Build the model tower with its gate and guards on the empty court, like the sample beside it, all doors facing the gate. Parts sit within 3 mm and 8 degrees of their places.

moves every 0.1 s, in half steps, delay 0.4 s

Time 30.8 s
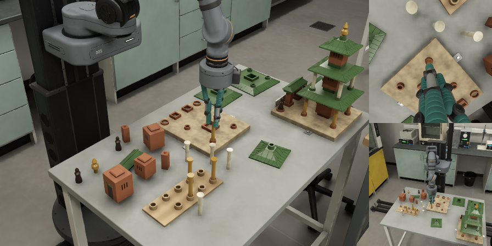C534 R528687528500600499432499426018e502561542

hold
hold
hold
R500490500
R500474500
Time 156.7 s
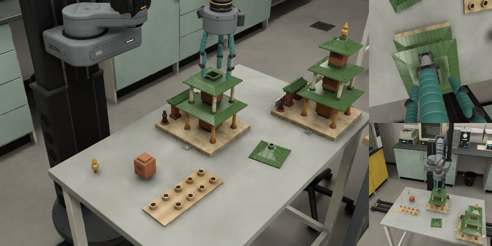C534 R529651545499600501478501403073e488546572

R422548421
R424554422
R426560423497498501500
R427564424
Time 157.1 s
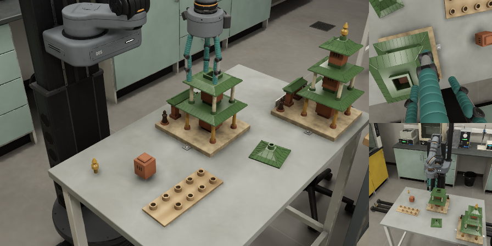C534 R516650530500600501478501402073e481544564

R431570426
R434574428500498500500
R436576432
R442576438
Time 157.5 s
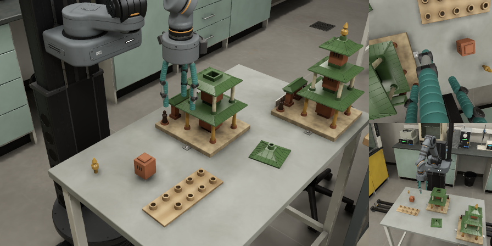C534 R500662513500600501479501402073e478547548

R458564455497500501500
R473548471
R490524489
R498506496
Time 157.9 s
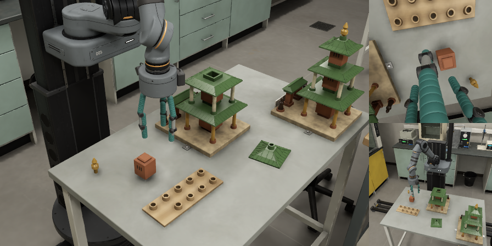C534 R485678497500600502481502402073e474555528

hold
hold
R503516499e506514501
R504530500
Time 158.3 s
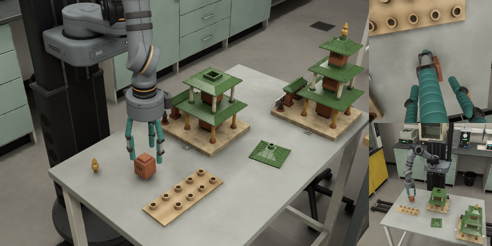C534 R479689490500600501481501402073e471563517

R504536500
R501534498
R500528500498500499500
R499520502498500499475
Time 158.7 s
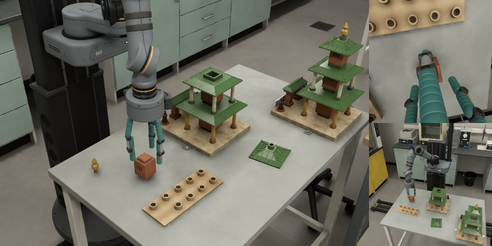C534 R479690490500600501481501402073e472564517

hold
R500502500
hold
hold
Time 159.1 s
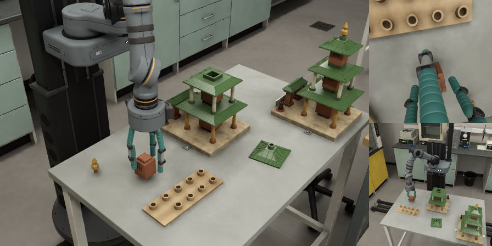C534 R479697490500600501481500402073e473570514

hold
hold
R500500500500500500493
hold
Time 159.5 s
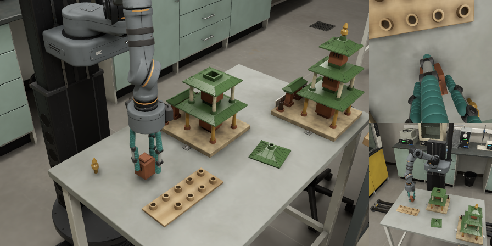C534 R479698490500600500481500402055e473570513

R500492500
R502482501
R507464507
R515442517
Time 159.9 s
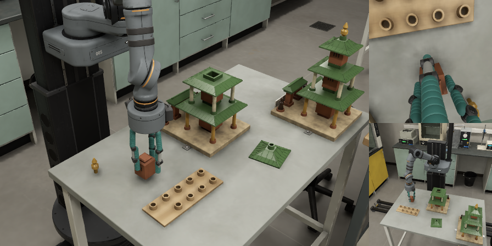C534 R479698490500600500481500402054e473570513

R529420530
R539406543
R546402550
R550404555502502501500
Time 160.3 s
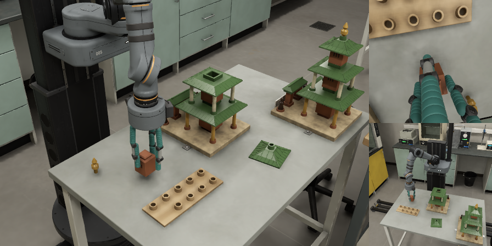C534 R480694490500600500481500402054e473567516

R555406558
R558410562
R561414564
R565418566500502500500
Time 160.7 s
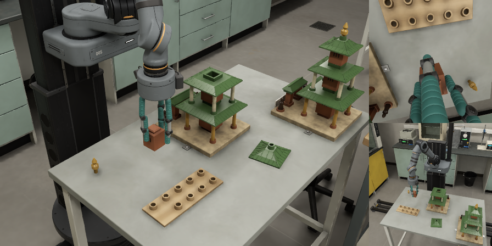C534 R487675499500600499481499402054e475554532

R567424570
R571432575
R576440578503502499500
R578452579
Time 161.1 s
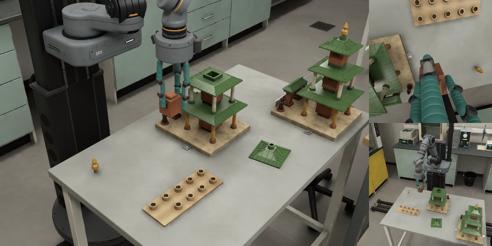C534 R499655512500600500480500402054e475545552

R577472581
R573494576
R553518555
R529532530
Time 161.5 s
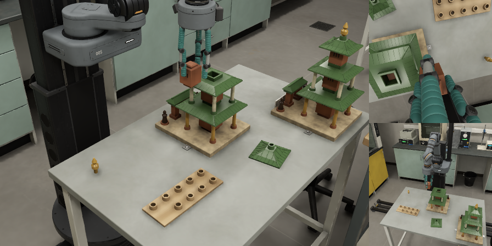C534 R514640528499600499478499402054e476542566

R510524511
R502508501
hold
hold
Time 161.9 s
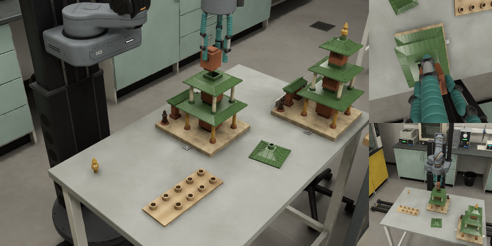C534 R529638544499600499478499402054e483543573

hold
R498502496500502500500
R498506496
R498508499
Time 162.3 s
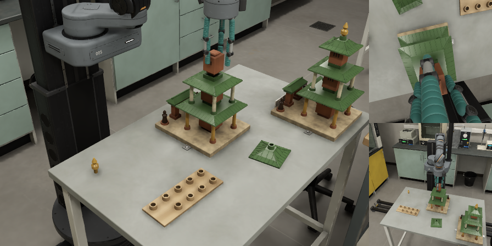C534 R530641545500600500478500402054e484544574

R500510500
R502510501
R500512500499500502500
R500512500
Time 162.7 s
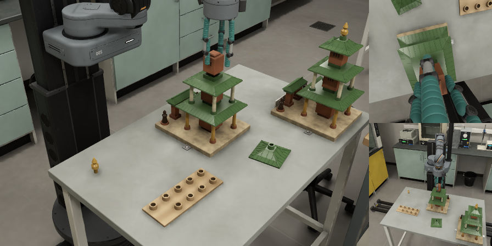C534 R530642545500600500477500403054e484544573

R498506499
hold
hold
R500500500
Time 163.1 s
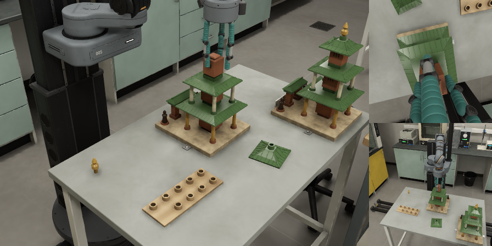C534 R530644545499600500477500403054e486544573

R500500500500500500500
hold
hold
R500500500500500500519
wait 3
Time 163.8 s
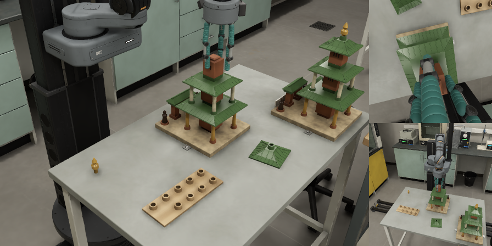C534 R530645545499600500477500403054e486544573

hold
hold
R500494500
R500470500
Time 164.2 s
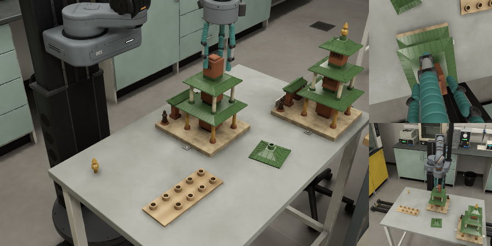C534 R530645545499600500477500403069e486544573

R504450498498498499464
R516452489498490499500
R533470478498478499500
R553502465497460498500
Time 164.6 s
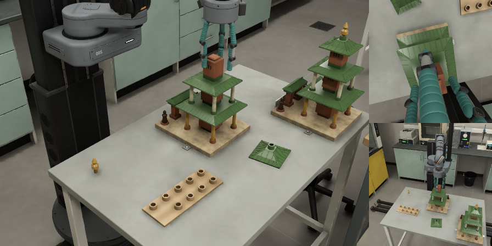C534 R530643545499600500477500403073e485544573

R564530458494446494500
R560544460493440493500
R550548465493438493500
R542548470490438494500
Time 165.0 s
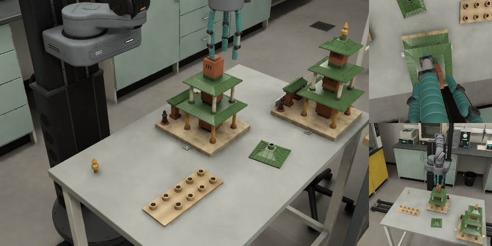C534 R535635542501600498489498401058e485544572

R540550473490436494500
R535550477489436495500
R533550478487438494500
R530550479486438496500
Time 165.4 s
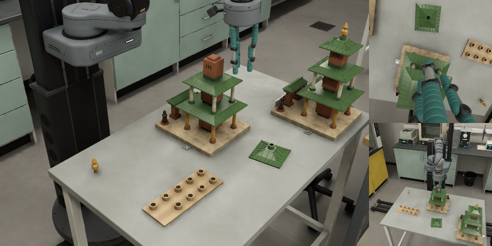C534 R547644534506600495533494406037e494549565

R528552482486438496500
R528552482485438498500
R528552482485438498500
R528554482484440499500
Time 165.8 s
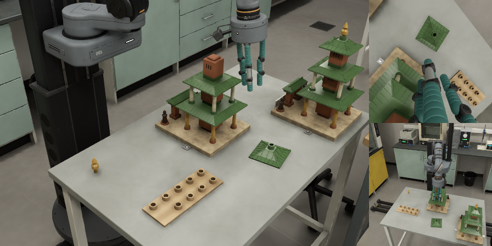C534 R555655529512599491572485433037e499553560

R526558481482440498500
R528562482481440500500
R528566482481440500500
R531574481479442499500
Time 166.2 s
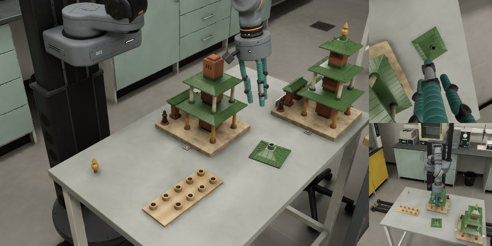C534 R561666525518598488594479475037e504558555

R530578479481446500500
R527572484485458502500
R517556487490474501500
R510528495
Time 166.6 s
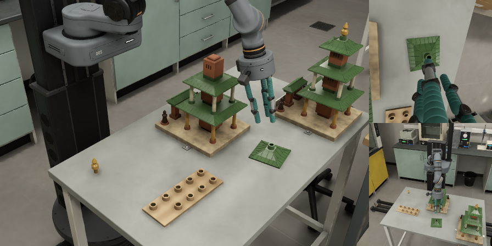C534 R567681521524596484595479522037e511566551

R502508497497498498500
hold
hold
R506510499503500499500
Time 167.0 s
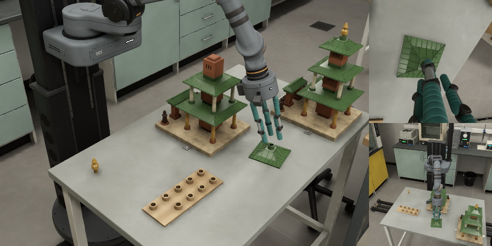C534 R572695518528595482586484549037e517578547

R509522496
R510526495
R509524496
R508520498
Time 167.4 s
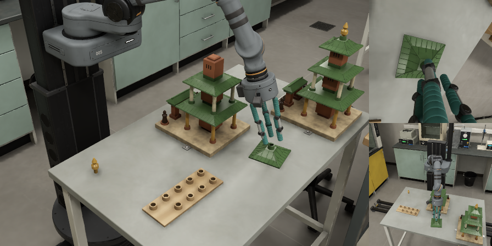C534 R573695518529594482586484549037e518579547

R504514498500500500493
R501508498
R501504498
hold
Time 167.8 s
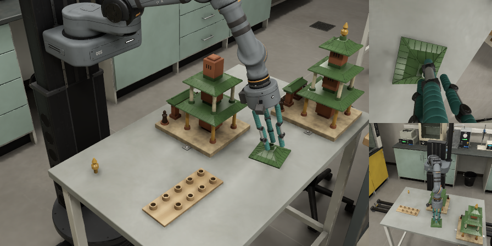C534 R575700517528594483586483549037e519584545

R502504501501500498490
hold
hold
hold
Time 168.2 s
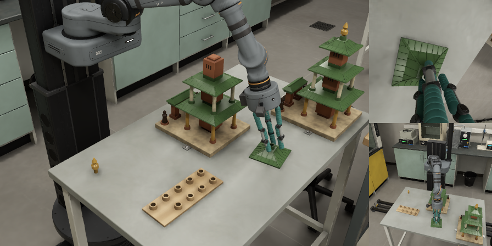C534 R575702517528594483586483549030e520586545

hold
R501504498500502500491
R501502498
R500496500
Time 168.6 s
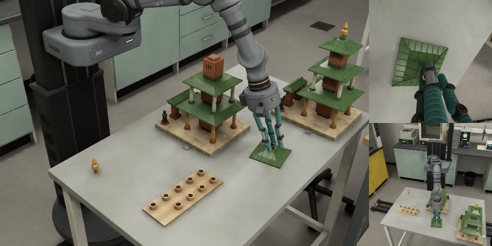C534 R575702517529594483585483549026e520586544

R500484500
R496458502
R490434505
R482404510500502500500e471426524
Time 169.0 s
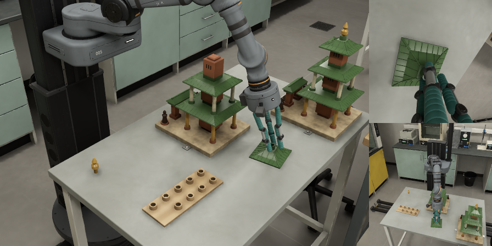C534 R575702517529594483586483548025e520586545

R473386516499506502500e459410536
R466378524499506502500e447410540
R462378523500506500500
R458380526502508501500
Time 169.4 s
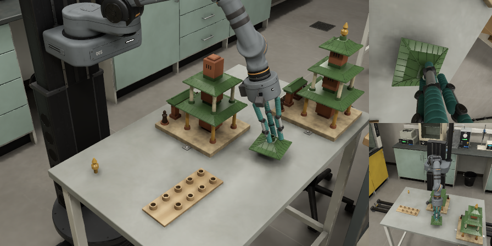C534 R573691517529594483586482548025e517579546

R456382529501510503500
R453384534501508503500
R446386537500508500500
R441392538500510500500
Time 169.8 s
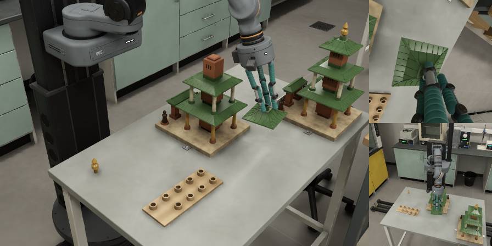C534 R566665522529594481588482544025e506560554

R434398541502508501500
R424410549501508503500
R417426557501508503500
R417462557e416488551
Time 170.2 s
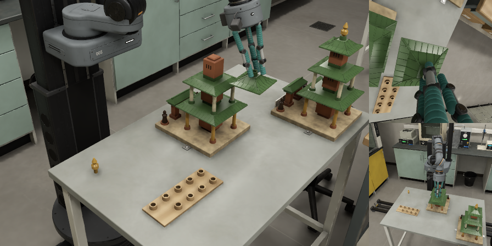C534 R555640529527594479591482538025e488546563

R426500550501504503500
R447532535
R471544520501502503500
R487532509502502501500
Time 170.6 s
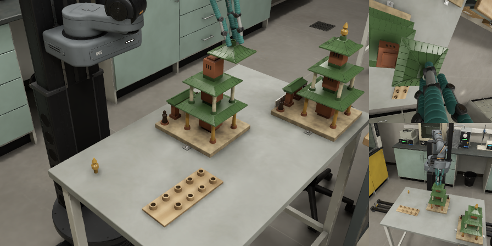C534 R539622540526594477593482533025e467539573

hold
hold
hold
R500500500
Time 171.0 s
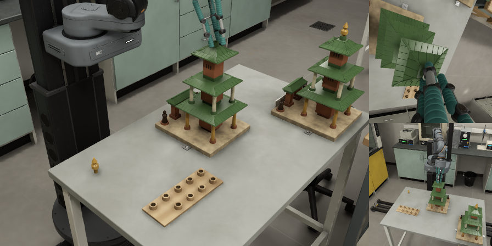C534 R529629546525594477593483532025e457539580

R500500500502498501500
R499500502501496503500
R499504502
R501508503
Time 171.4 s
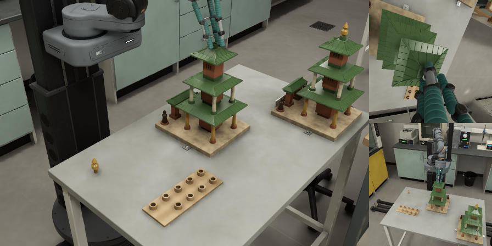C534 R528629546525594477593483531025e457539580

R501510503
R500510500
R498508499
R498504499
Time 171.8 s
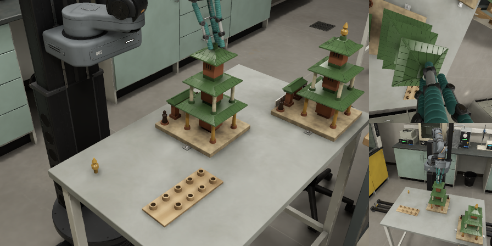C534 R528630547524595478593484533025e458539579

hold
R500502500
hold
R500502500502500501512
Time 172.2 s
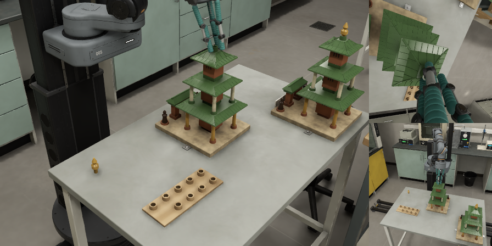C534 R528632547524594478593484533025e459539579

hold
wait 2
R500500500
hold
hold
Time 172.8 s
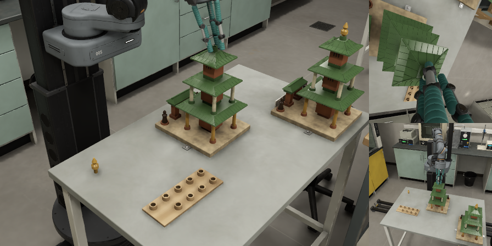C534 R528632547525595479593483533029e459539579

R499496502
R495480504
R489464507500502500496
R475456494500504500500
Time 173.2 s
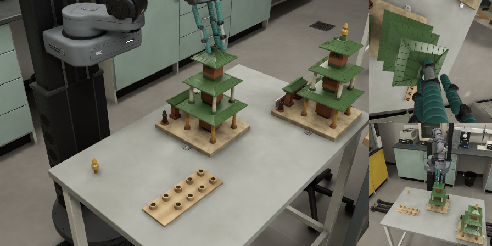C534 R528632547524595479593484533038e459539579

R463458477503508499500
R444476446507514500500
R427500424509522501500
R417520415511528502500e477502483
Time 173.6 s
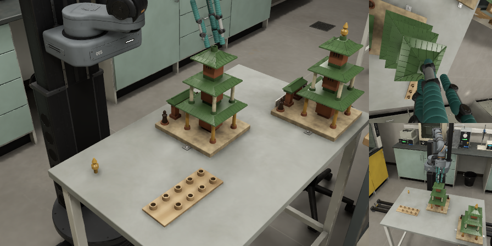C534 R527627548524595479593483532035e456539580

R413534420512532500500e487500480
R414544430513534501500e493498474
R413552431513538501500
R413560436512542503500
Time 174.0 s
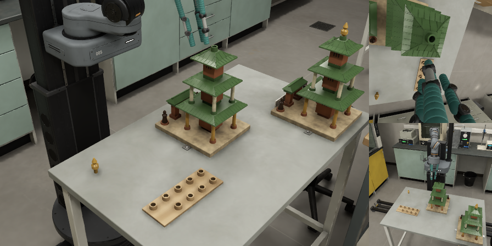C534 R513623535522596481597482519034e447539577

R414564441512544503500
R414568449512544503500
R414570453513544506500
R414574456510544506500
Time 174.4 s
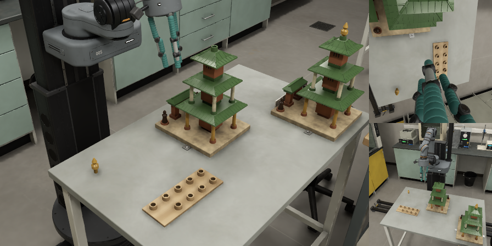C534 R495634519517597486598481490034e445539571

R414578460510544506500
R415580466508542505500
R416582469507540507500
R417584474506538506500
